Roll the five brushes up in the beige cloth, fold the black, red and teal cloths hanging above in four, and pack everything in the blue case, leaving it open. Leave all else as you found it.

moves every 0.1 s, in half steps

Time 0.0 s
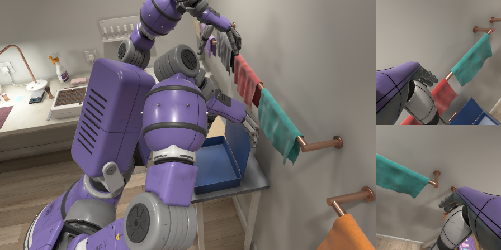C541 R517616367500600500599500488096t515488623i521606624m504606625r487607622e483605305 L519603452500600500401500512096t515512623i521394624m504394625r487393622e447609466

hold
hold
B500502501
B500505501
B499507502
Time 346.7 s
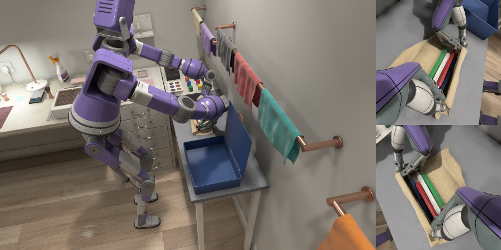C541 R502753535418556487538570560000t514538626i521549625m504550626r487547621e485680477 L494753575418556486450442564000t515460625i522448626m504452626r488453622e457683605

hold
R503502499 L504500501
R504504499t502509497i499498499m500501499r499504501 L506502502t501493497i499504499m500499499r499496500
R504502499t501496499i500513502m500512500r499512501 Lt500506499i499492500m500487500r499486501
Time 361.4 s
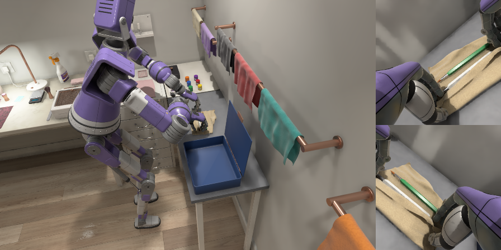C541 R500756532500600500597500525024t515527625i521566626m504567626r487567622e476686453 L492756577500600500400500498024t515473625i521433625m504433625r487433622e415688628

hold
L500502500
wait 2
Rt500503500i500496500m500497500r500496500 Lt500496500i500503500m500503500r500504500
Rt500505500i500494500m500494500r500494500 L502500501t500494500i500505500m500505500r500506500
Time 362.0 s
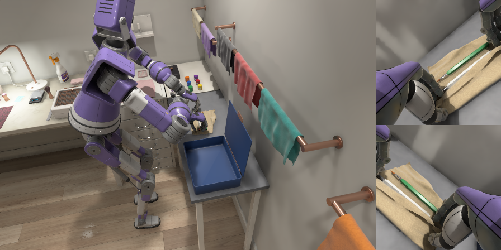C541 R500756532500600500597500525023t515528625i521565626m504566626r487566622e476686453 L492757577500600500400500498023t515472625i521434625m504434625r487434622e415688628

R502500501t500505500i500494500r500494500 L504500501t500494500i500505500m500505500r500506500
Rt500505500i500494500m500494500r500494500 L506500500t500495500i500505500m500505500r500506500
R502500501t500505500i500494500m500494500r500494500 Lt500495500i500505500m500505500r500506500
R502500501t500505500i500494500m500494500r500494500 L504500501t500495500i500506500m500505500r500506500
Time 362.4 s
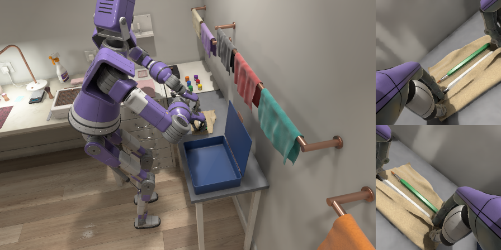C541 R500756532500600500597500525010t515534625i521558626m504559626r487559622e476686453 L493757577500600500400500498010t515466625i521440626m504440625r487441622e416688628

Rt500505500i500493500m500494500r500494500 L504500501t500495500i500506500m500505500r500506499
R502500501t500505500i500493500m500494500r500494500 L506500502t500495500i500506500m500505500r500506499
Rt500505499i500493498m500494499r500494499 Lt500495500i500506500m500505500r500506500
R503500499t500507499m500494499r500495499 L504500501t500494500i500506499m500505500r500505500
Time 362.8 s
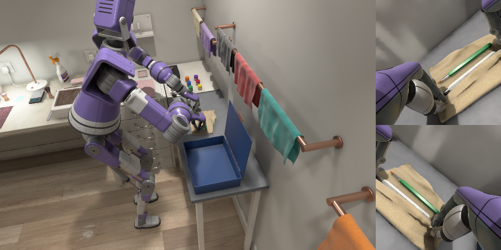C541 R500756532500600500597500525000t515539625i522551626m504551626r487550622e476686453 L494757577500600500400500498000t515460625i522447626m504447626r487450622e416688628

Lt500494499i499506498m500506499
Rt501506498i499497499m500499499 L503498499i499504498m500501499
Rt501509497i499495498m501498498 Lt501491497i499507498m500502499
hold
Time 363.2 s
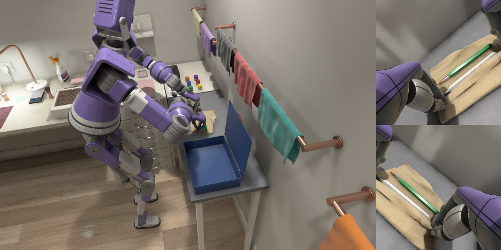C541 R501756532500600500597500525000t514540625i521551626m504549625r487547621e477686453 L494757577500600500400500498000t515458625i522447626m504449626r487453621e417688628

hold
Rm500497499 Lm500503498
hold
hold
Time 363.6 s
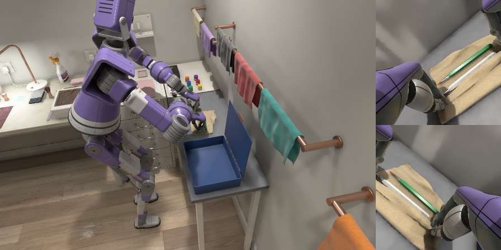C541 R501756532500600500597500525000t514540625i521551626m504549626r487547621e476686453 L494757577500600500400500498000t514458625i522449626m504449626r487453621e417688628

hold
hold
hold
hold
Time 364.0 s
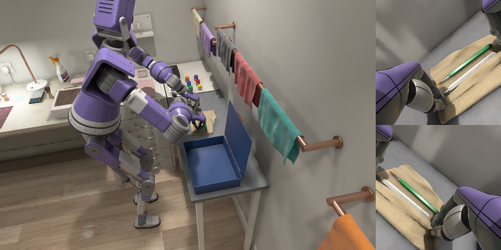C541 R501756532500600500597500525000t514540625i521551626m504549626r487547621e476686453 L494757577500600500400500498000t514458625i522449626m504449626r487453621e417688628

hold
R504498501499502502500 L502500501499500504500
R506498502498502506500 L506498502500500506500
R510496502498500512500 L511496504498500512500
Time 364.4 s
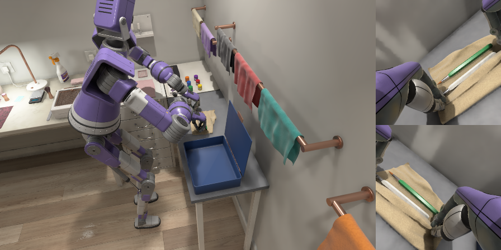C541 R501756532498600500597502524000t514540625i521551626m504549626r487547621e477686453 L494757577498600499400498498000t514458625i522449626m504449626r487453621e418688628

R515496499496500518500 L513494505498500516500
R518494498497500520500e519476507 L515494505497500520500
R516496502496500522500 L516494504496500524500
R518496502496500524500 L519498505495500526500
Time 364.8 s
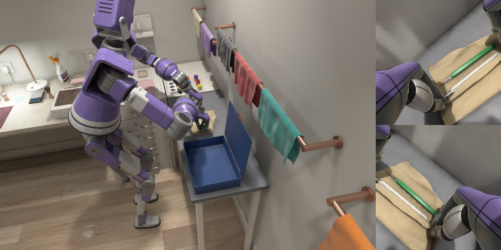C541 R504755532485599497596515524000t514540625i521551626m504549626r487547621e480682455 L497755578485599497401484498000t514458625i522449626m504449626r487453621e424686627

R518500502495500526500 L519500505495500526500
R518502502497500526500 L519502505497500526500
R516504502497500526500 L518502504497500526500
R516504502495500526500 L516504504495500526500
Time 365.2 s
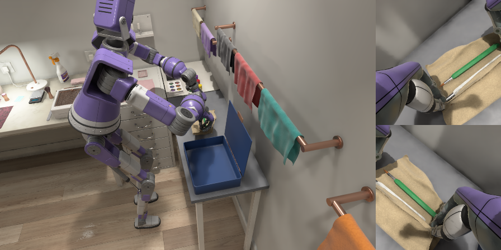C541 R506755532467594494591533523000t514540625i521551626m504549626r487547621e483679458 L500756579466594494406466499000t514458625i522449626m504449626r487453621e433686624

R514506503496500524500 L516506504496500524500e540494483
R510504502498500518500 L512506502498500518500
R506502502498500512500 L508502501498500512500
hold
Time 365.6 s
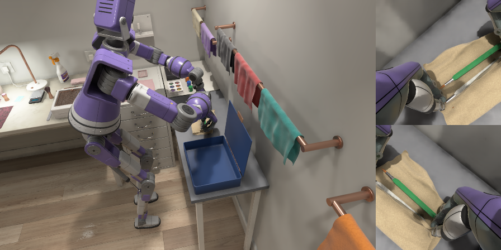C541 R508756533454589492586546522000t514540625i521551626m504549626r487547621e485679462 L502756579454588492411454500000t514458625i522449626m504449626r487453621e439685621

hold
R500500500
hold
hold
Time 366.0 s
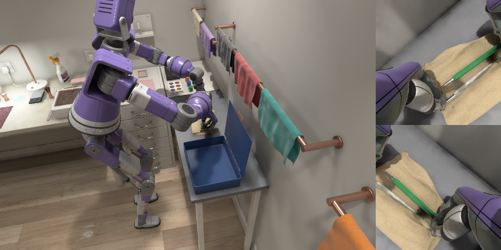C541 R508756533454588492586547522000t514540625i521551626m504549626r487547621e485679463 L502756579454588492412453500000t514458625i522449626m504449626r487453621e439685621

hold
hold
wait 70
Rt501507498i499496499m500498499r500501500
Rt501502499i500501500m500503500r500506501
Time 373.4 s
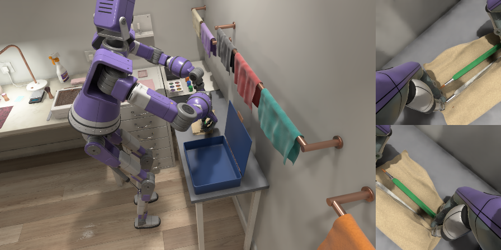C541 R508756533454588492586547522000t514540625i521551626m504549626r487547621e485679463 L502756579454588492411454500000t514458625i522449626m504449626r487453621e439685621

Rt501495499i500508500m500509499r500512501
Rt501492500i500511500m500511500r500509500
Rt500492500i500512499r500509500
Rt500496500i500505499m500504500
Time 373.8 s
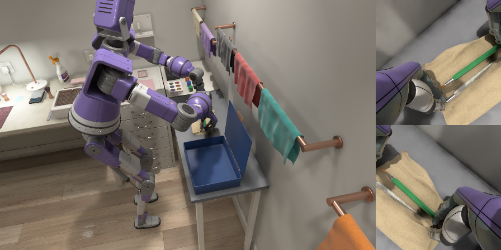C541 R508756533454588492586547522012t515533624i521561626m504560626r487559622e485679463 L502756579454588492411454500000t514458625i522449626m504449626r487453621e439685621

hold
Ri500499500
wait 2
R502498501
hold
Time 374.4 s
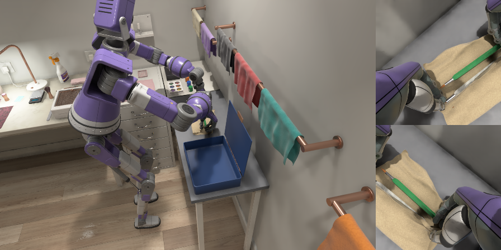C541 R508756533454588492586547522014t515532624i521562625m504561625r487562622e485679463 L502756579454588492411453500000t514458625i522449626m504449626r487453621e439685621

R502496501
R502496501
R504492501
R506486500
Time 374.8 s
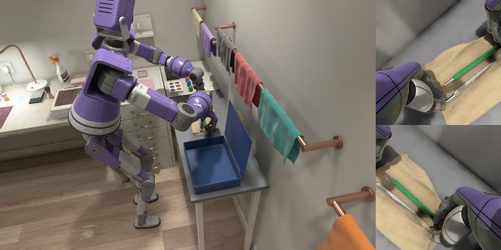C541 R509755533454588492586547522014t515532624i521562625m504561625r487562622e485678463 L502756579454588492411454500000t514458625i522449626m504449626r487453621e439685621

R508480501
R510478502
R510480502e509484499
R508484501
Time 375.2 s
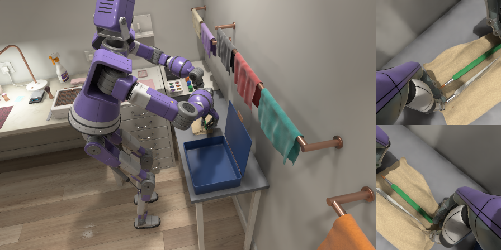C541 R511751533454588492586546522014t515532624i521562625m504561625r487562622e486676463 L502756579454588492411453500000t514458625i522449626m504449626r487453621e439685621

hold
R502496501
hold
hold
hold
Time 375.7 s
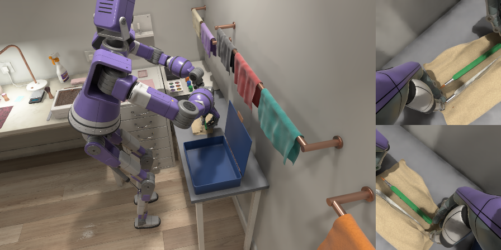C541 R511749533454588492586547522014t515532624i521562625m504561625r487562622e487675463 L502756579454588492411454500000t514458625i522449626m504449626r487453621e439685621

R501500504502496501500t500498500i500501500m500502500r500502500
R500498511504492499500t500493500i500507500m500508500r500507500
R499494521507488498500t500487500i500512500m500513500r500511500
R497492531509484499500t500487500i500513500m500513500r500511500
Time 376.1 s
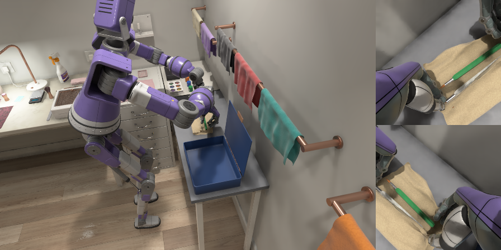C541 R511749536455589492584545529034t515523624i521571625m504572625r487571622e487675463 L502756579454588492411454500000t514458625i522449626m504449626r487453621e439685621

R499494538511480500500r500508500
R500498540511480498500
R500504536509484499500
R499508533506490500500
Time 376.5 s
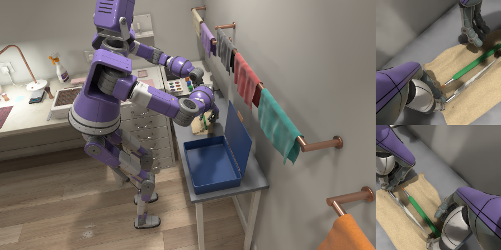C541 R511748543456590492580543542045t515517624i521577625m504577625r487577622e487676467 L502756579454588492411453500000t514458625i522449626m504449626r487453621e439685621

R501514528503494499500
R501514522
R499512515
R499508508
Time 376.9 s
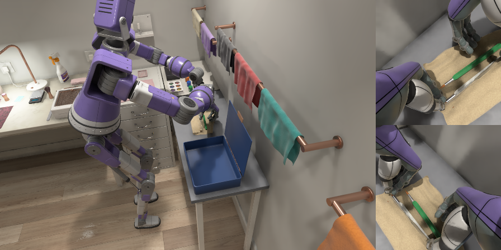C541 R511751548457590492579542544045t515517624i521577625m504577625r487577622e486677472 L502756579454588492411453500000t514458625i522449626m504449626r487453621e439685621

hold
hold
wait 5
R500502500
R498506499503500499500
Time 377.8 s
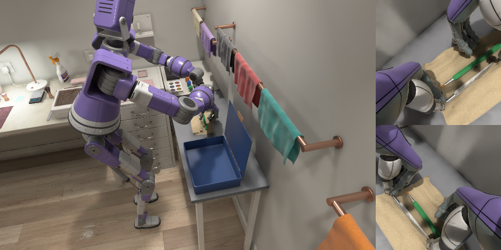C541 R511752548457590492580542544045t515517624i521577625m504577625r487577622e486678473 L502756579454588492411454500000t514458625i522449626m504449626r487453621e439685621

R496510499503498497500
R496514499502496494500
R496516501503496492500
R494516500503498492500
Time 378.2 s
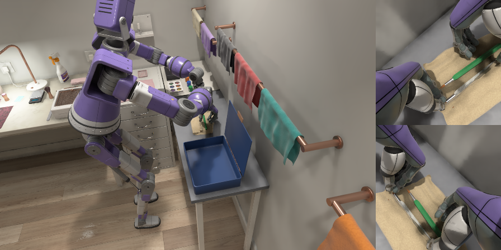C541 R510755548461592494580537547045t515517624i521577625m504577625r487577622e485679472 L502756579454588492411453500000t514458625i522449626m504449626r487453621e439685621

R492514497502498494500
R492510497
R492504499e501498496
R489502500e501496496
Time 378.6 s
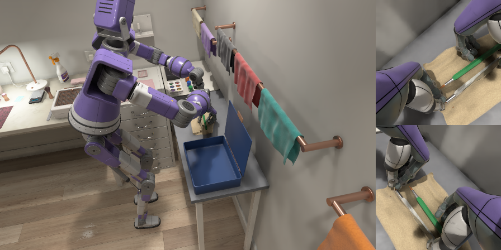C541 R509756548463593494580535548045t515517624i521577625m504577625r487577622e485680470 L502756579454588492411453500000t514458625i522449626m504449626r487453621e439685621

R489500500
R488500498
R488500498
R487500500
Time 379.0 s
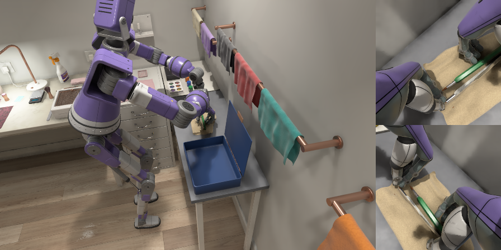C541 R506756548463593494580536548045t515517624i521577625m504577625r487577622e484680469 L502756579454588492411454500000t514458625i522449626m504449626r487453621e439685621

R487500500
R490500498
R492500499
hold
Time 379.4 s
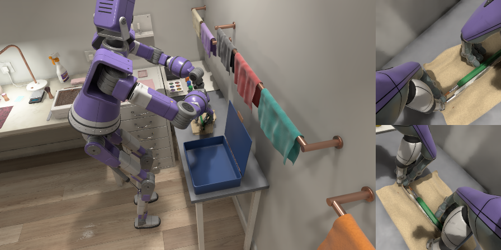C541 R504756548463593494580535548045t515517624i521577625m504577625r487577622e484681469 L502756579454588492411453500000t514458625i522449626m504449626r487453621e439685621

R498500499
hold
hold
hold
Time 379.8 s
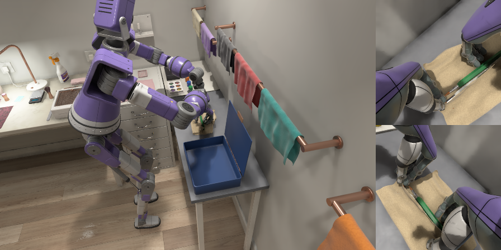C541 R504756547463593494580536548045t515517624i521577625m504577625r487577622e484681468 L502756579454588492411453500000t514458625i522449626m504449626r487453621e439685621

hold
hold
hold
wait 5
Lt501494498i499505498m500501499r500498500
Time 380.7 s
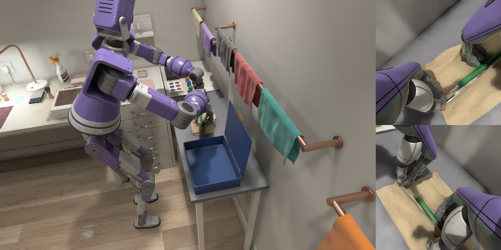C541 R504756547463593494580536548045t515517624i521577625m504577625r487577622e484681468 L502756579454588492411454500000t514458625i522449626m504449626r487453621e439685621

R503498499 Lt501501499i499498500m500496500r500492501
R505494498 Lt501508500i500489501m500491500r500487500
R509492499 L502500501t501510500i500488501m500491500r501491500
R509490499 Lt501509500i500493499m500493500r500492500
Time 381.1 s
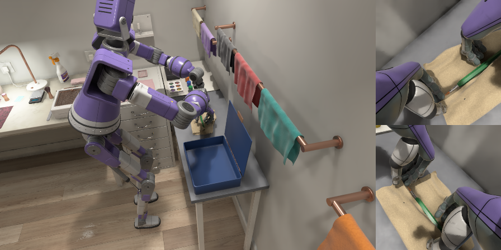C541 R505755547463593494580536548045t515517624i521577625m504577625r487577622e484680468 L502756579454588492411453500012t515466625i521438627m504440625r488441622e439685621

R507488498 Lt500504500m500497500r500496500
R506486496 L502498501
R505486498 L504494499
R505486498 L508486501
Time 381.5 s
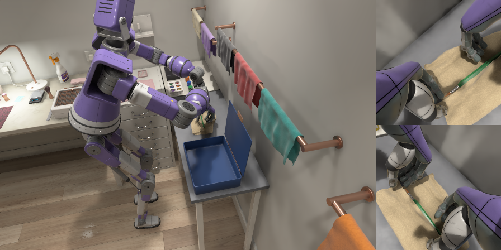C541 R507752547463593494580536548045t515517624i521577625m504577625r487577622e485679467 L503756579454588492411453500015t515468625i521438625m504438625r487438621e440685621

R505488498 L509480503
R505488498 L511476504
R505488498 L511478504
R505490498 L509482503
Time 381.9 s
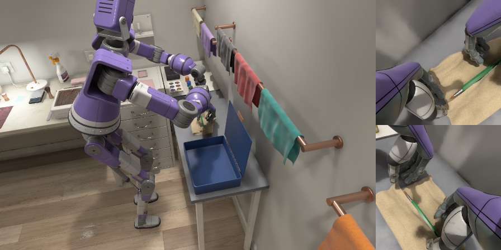C541 R508750546463593494580536548045t515517624i521577625m504577625r487577622e486678467 L505751580454588492411454500015t515468625i521438625m504438625r487438621e441683621

R503494499 L506488502
hold
R500498500
hold
hold
